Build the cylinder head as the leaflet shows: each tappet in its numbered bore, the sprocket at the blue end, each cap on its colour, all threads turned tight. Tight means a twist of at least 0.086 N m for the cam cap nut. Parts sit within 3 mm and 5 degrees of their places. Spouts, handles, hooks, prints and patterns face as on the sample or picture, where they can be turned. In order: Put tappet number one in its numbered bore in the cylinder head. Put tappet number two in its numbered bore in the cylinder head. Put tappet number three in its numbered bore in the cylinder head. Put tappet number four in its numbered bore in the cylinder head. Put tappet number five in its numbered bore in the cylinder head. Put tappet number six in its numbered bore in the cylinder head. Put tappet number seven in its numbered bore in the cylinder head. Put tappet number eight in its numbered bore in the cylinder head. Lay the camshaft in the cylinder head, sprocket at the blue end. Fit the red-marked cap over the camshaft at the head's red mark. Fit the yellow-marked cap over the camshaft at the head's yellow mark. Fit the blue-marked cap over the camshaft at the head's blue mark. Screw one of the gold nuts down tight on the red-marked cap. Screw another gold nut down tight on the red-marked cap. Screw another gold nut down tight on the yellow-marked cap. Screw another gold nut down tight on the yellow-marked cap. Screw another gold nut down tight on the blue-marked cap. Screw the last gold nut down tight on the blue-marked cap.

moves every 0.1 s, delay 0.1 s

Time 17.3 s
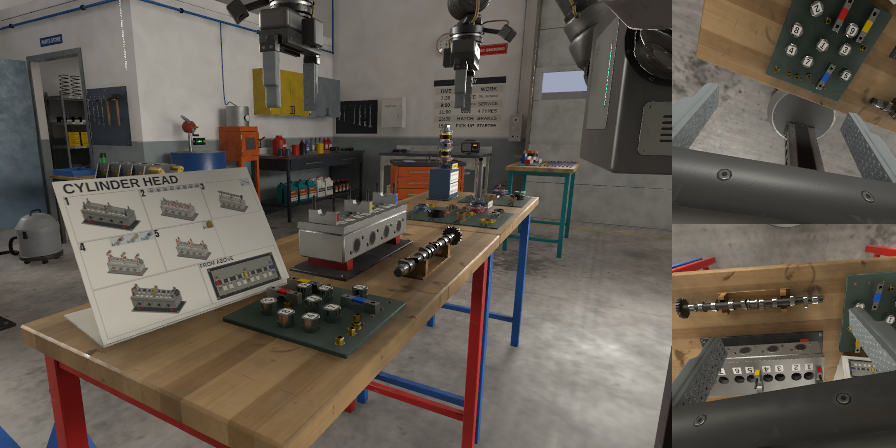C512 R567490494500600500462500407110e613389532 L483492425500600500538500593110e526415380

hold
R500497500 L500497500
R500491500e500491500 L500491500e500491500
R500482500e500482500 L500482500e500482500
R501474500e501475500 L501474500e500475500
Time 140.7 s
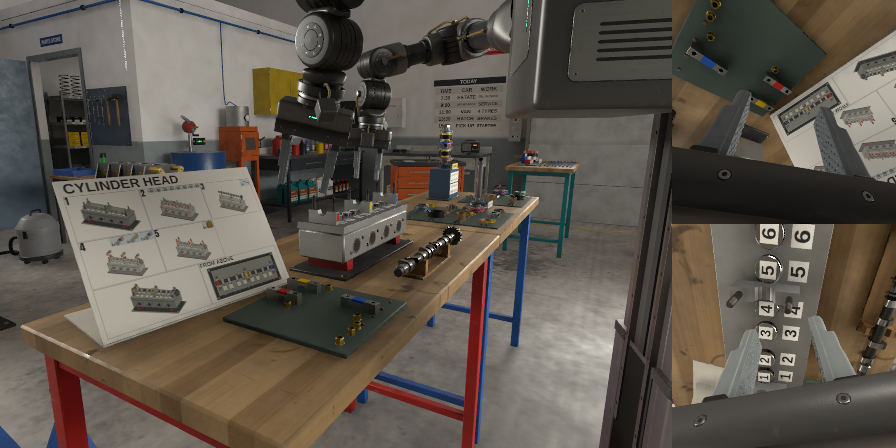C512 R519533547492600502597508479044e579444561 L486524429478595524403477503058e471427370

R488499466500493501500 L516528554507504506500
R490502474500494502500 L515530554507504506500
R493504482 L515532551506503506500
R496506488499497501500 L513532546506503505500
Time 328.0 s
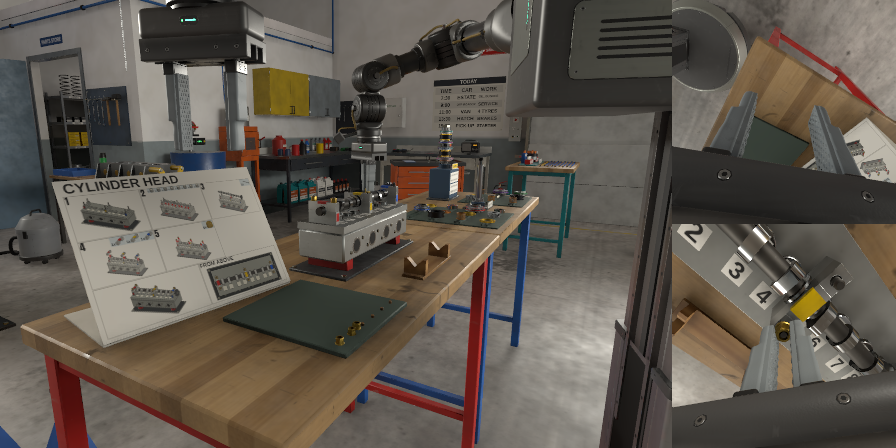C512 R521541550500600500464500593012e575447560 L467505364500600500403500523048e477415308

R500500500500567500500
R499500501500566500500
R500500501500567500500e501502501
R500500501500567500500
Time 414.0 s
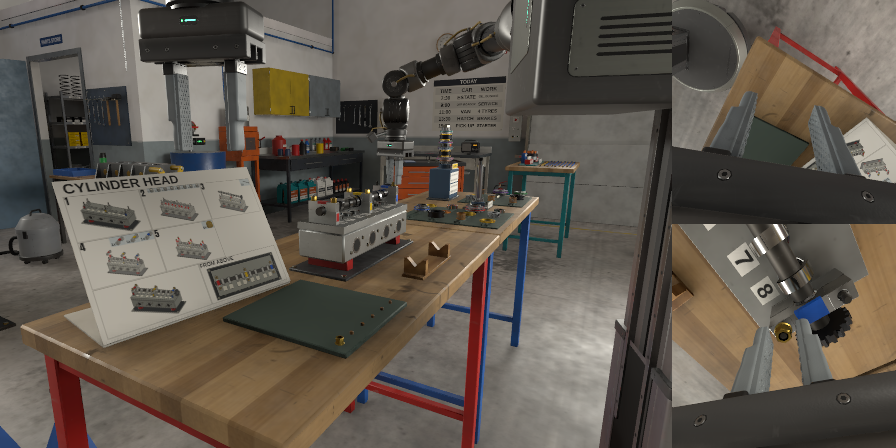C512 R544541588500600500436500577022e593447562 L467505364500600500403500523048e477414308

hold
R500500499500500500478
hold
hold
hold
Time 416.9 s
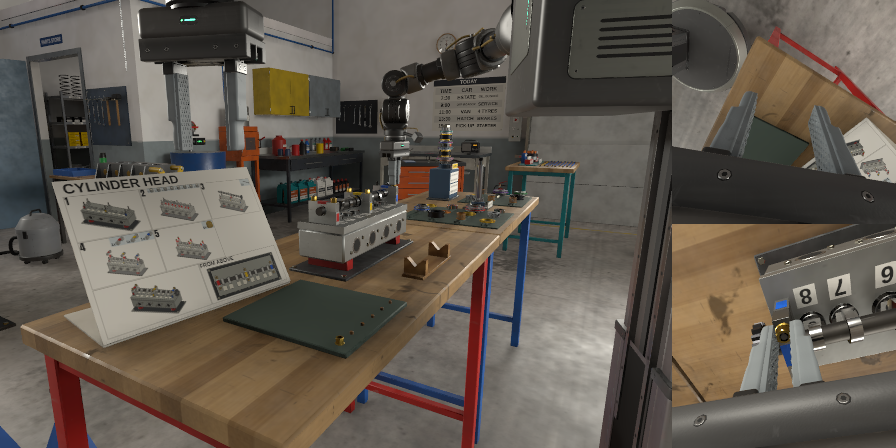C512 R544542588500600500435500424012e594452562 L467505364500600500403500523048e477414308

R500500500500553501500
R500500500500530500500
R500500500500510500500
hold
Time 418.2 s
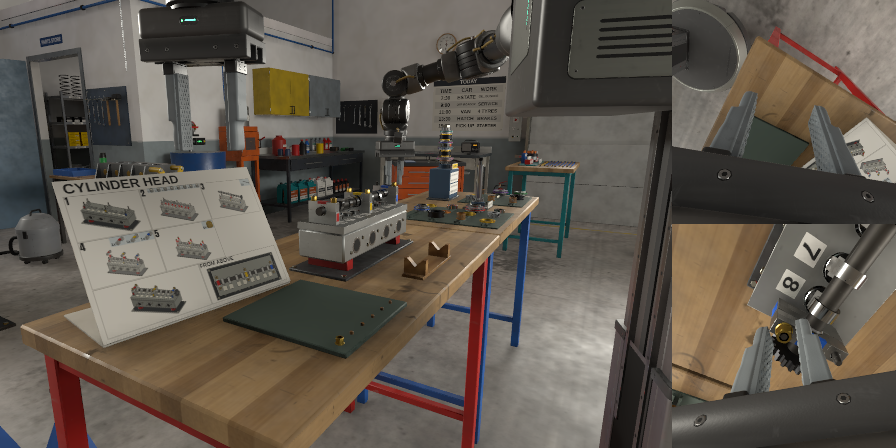C512 R544542588500600500403500474022e595453562 L467505364500600500403500523048e477414308

R500500500500434500500
R500500500500434500500
R500500499500434500500
R500500500500434500500
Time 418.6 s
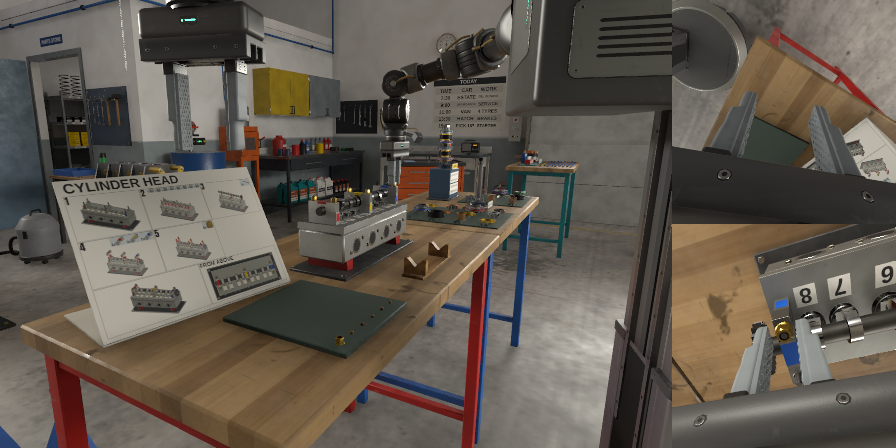C512 R544542588500600500455500411022e594452562 L467505364500600500403500523048e477414308

R500499500500433500500
R500499500500433500500
R500500500500434500500e500495500 Le500501500
R500500499500433500500
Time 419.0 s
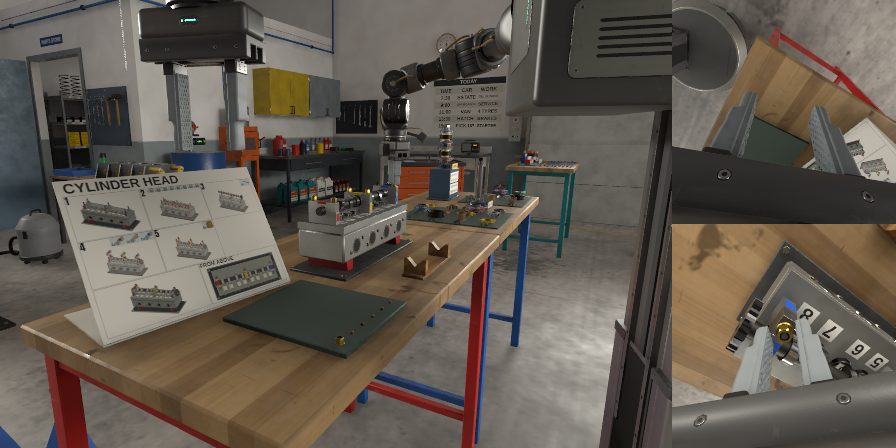C512 R544541588500600500539500408022e594452562 L467505364500600500403500523048e477414308

R500500500501433501500
R500500499500434500500
R501500500500434500500
R500499500500435500500
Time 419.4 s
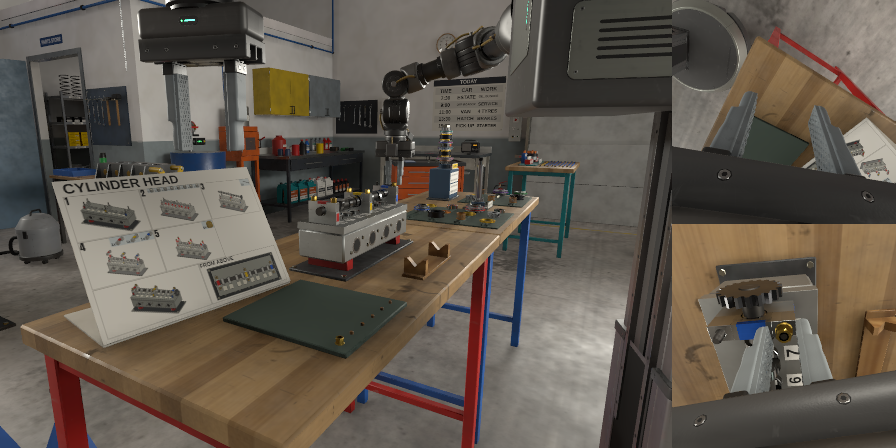C512 R544542588500600500596500471022e594450562 L467505364500600500403500523048e477415308

R500500500500434500500e500495500
R500500500500434500500
R500499500500434500500
R501499500500434500500
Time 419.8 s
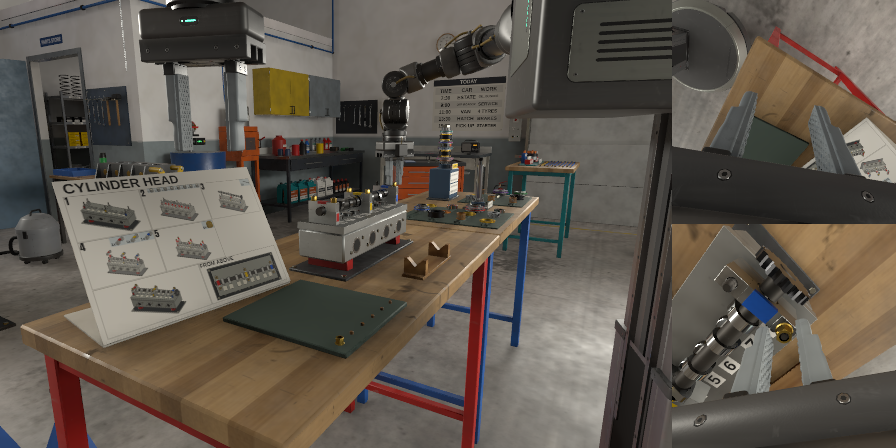C512 R544542588500600500584500554022e593449562 L467505364500600500403500523048e478415308

R500500500500434501500
R500500500500434501500e500495500
R500500500500433500500
R500500500501434500500
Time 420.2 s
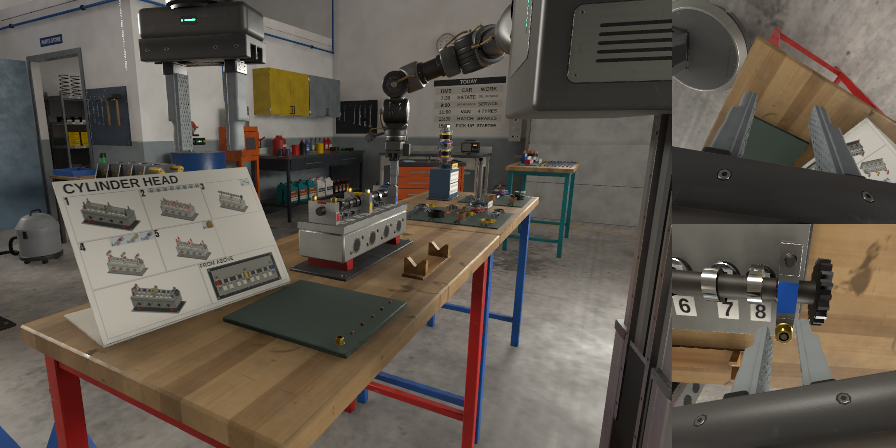C512 R544542588500600500512500599022e594448562 L467505364500600500403500523048e478415308

R500501500501438500500
R500500500500458500500
R500499499
hold
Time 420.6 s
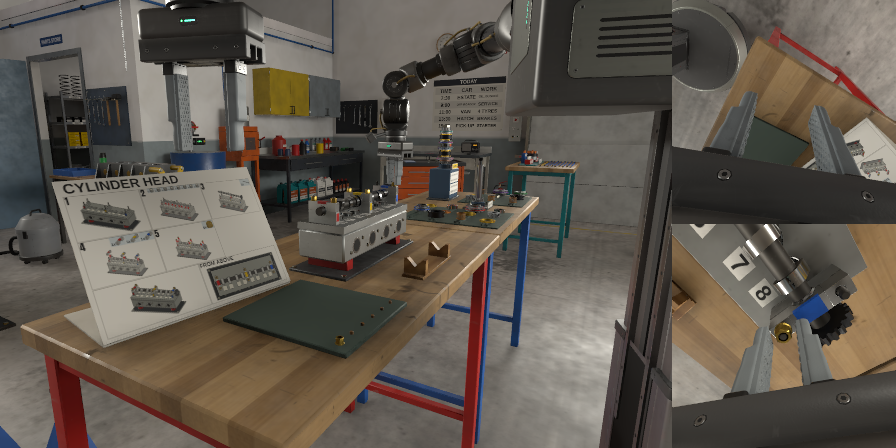C512 R544542588500600500439500579022e593447562 L467505364500600500403500523048e477414308

R500500500500500500500
R500500500
hold
R500499500500500500478
hold
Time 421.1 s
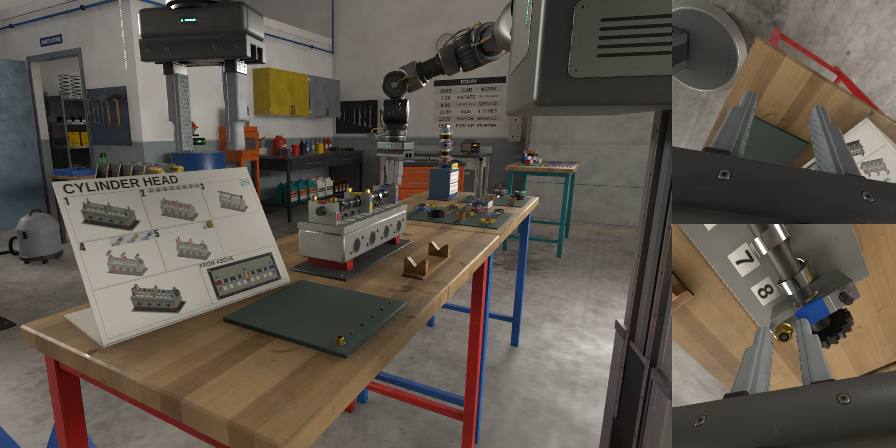C512 R544542588500600500436500577022e593447562 L467505364500600500403500523048e477414308

hold
R500500500
R500500500500513500500
R500500500500537500500
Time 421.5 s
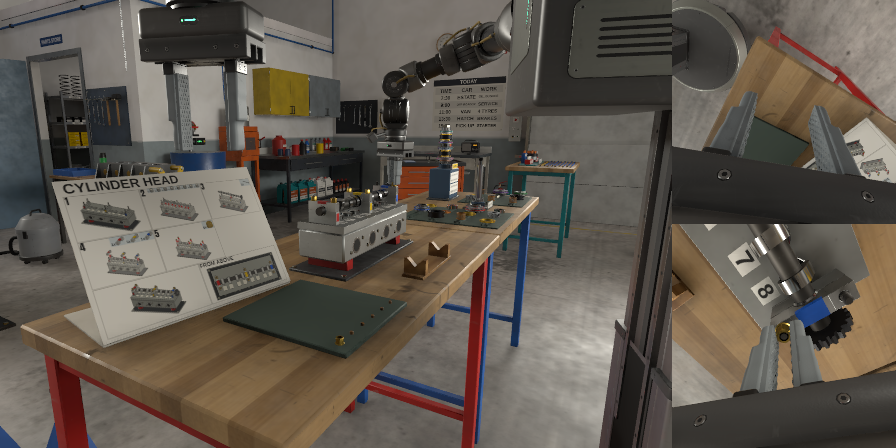C512 R544541588500600500436500577012e593447562 L467505364500600500403500523048e477414308

R500500500500556500500
R500500500500565500500e502502501
R500500500500566500500
R500500500500566500500
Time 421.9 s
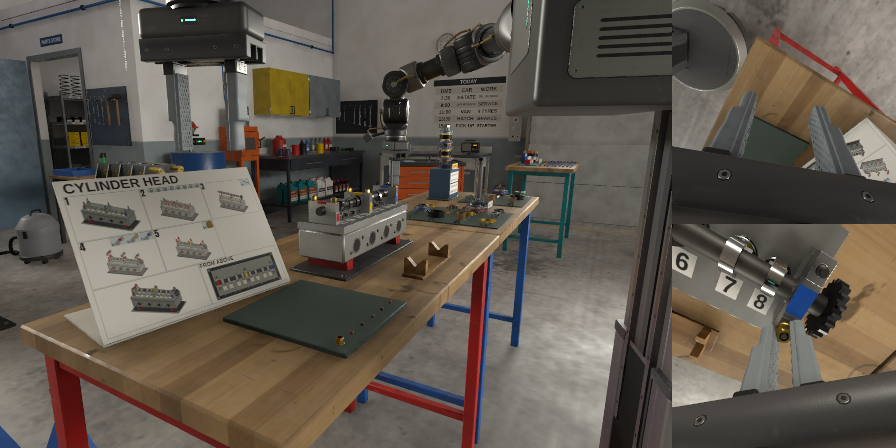C512 R544542588500600500492500600012e593448562 L467505364500600500403500523048e477415308

R500500500500566500500
R500500500500566500500e500500501
R500500500500566500500
R500500500500566500500
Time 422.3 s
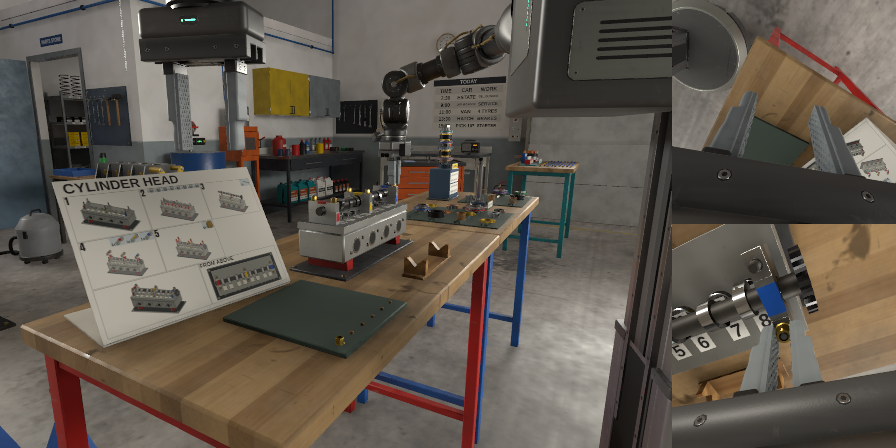C512 R544542588500600500571500570012e594449562 L467505364500600500403500523048e477415308

R500500500500567500500
R500500500500567500500
R500500500500566500500
R500500500500567500500
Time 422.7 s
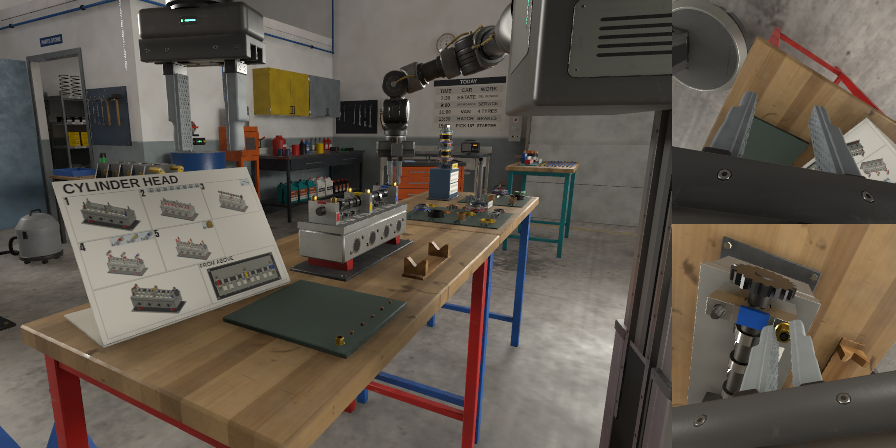C512 R544542588500600500600500491012e594450562 L467505364500600500403500523048e477414308

R500500500500566500500
R500500500500566500500e500499500
R500500500500566500500
R500500500500567500500
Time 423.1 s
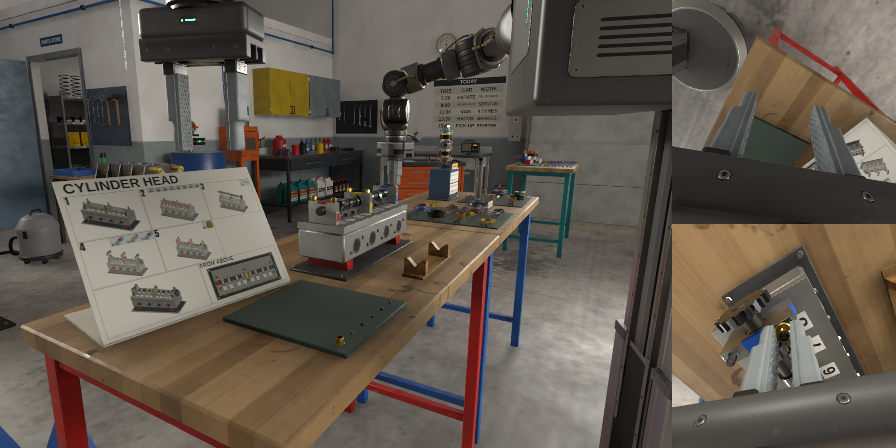C512 R544542588500600500557500418012e594451562 L467505364500600500403500523048e477414308

R500500500500566500500
R500500500500566500500
R500500500500566501500
R500500500500567501500
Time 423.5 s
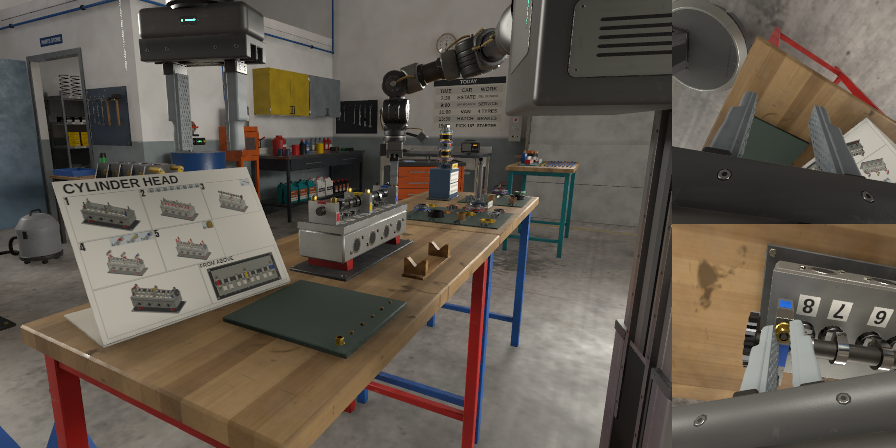C512 R544542588500600500474500403012e594452562 L467505364500600500403500523048e477414308

R500500500500566500500
R500500500499566500500e498499501
R500500500500554500500
R500500500500530500500
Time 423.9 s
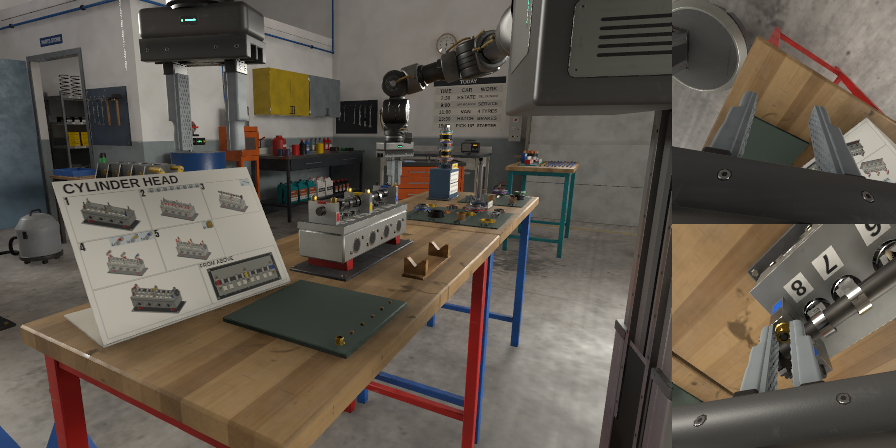C512 R544542588500600500409500458012e594453562 L467505364500600500403500523048e477414308

hold
hold
hold
R500500500500500500510
hold
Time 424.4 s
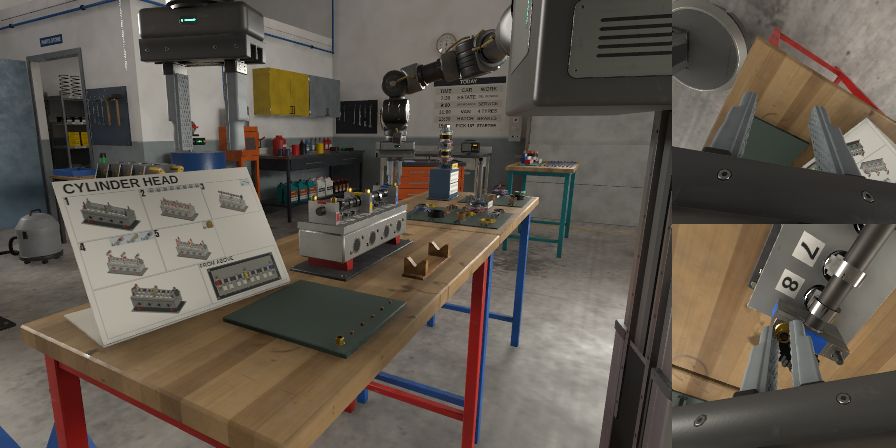C512 R544542588500600500401500483012e594453562 L467505364500600500403500523048e477414308

hold
hold
hold
hold
R500500500500487500500
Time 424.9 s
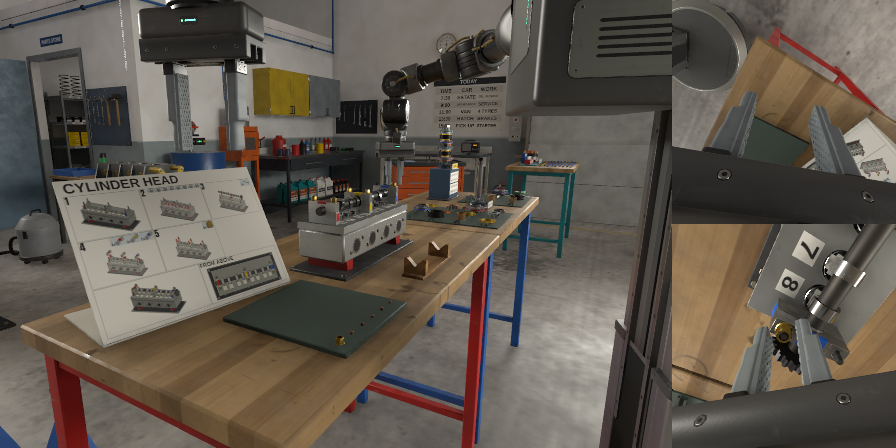C512 R544542588500600500401500484022e594453562 L467505364500600500403500523048e477414308

R500500500500464500500
R500500500500444500500
R500500500500435500500
R500500500500434500500
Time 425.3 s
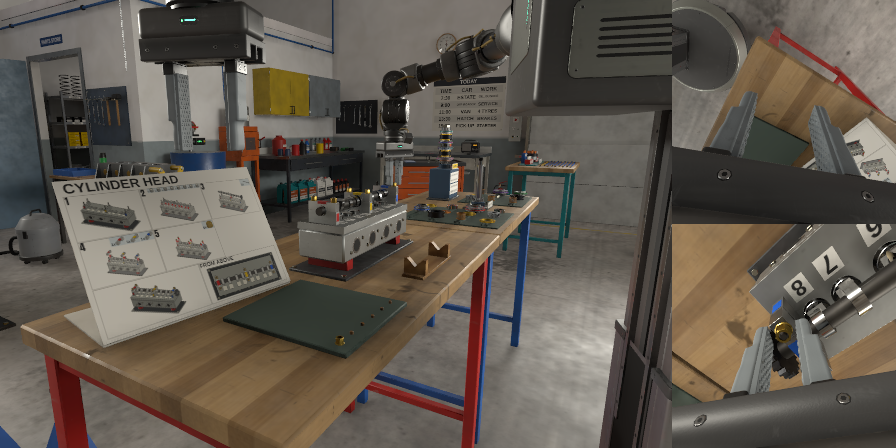C512 R544542588500600500421500438022e594453562 L467505364500600500403500523048e477414308

R500499499500434500500
R500499499500434500500
R500499500500434500500e500495500
R500500500500433500500
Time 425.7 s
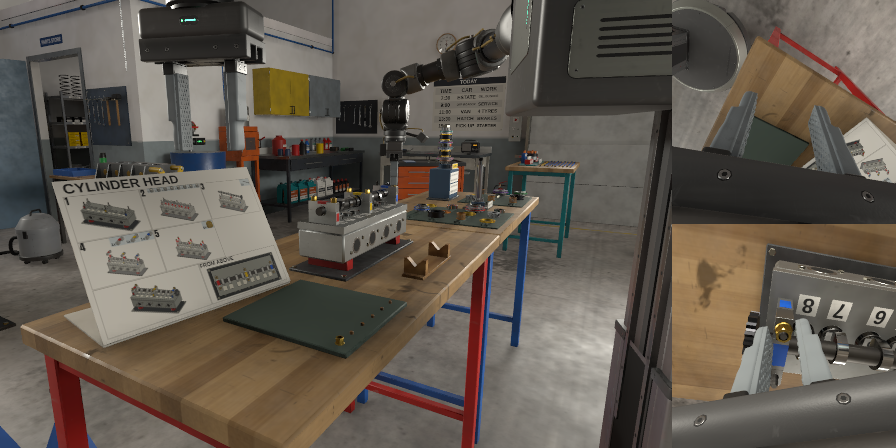C512 R544542588500600500497500400022e594452562 L467505364500600500403500523048e477414308

R500500500500434500500
R501500499500434500500
R500500500500434500500
R500500500500434500500e499494499
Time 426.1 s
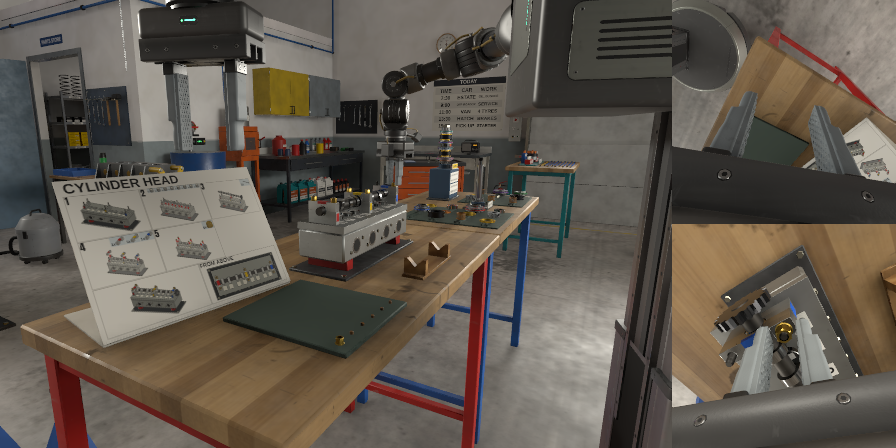C512 R544542588500600500574500433022e594451562 L467505364500600500403500523048e477415308

R500500500500433500500
R500499500500433500500
R500500500500434500500
R500500500500434500500
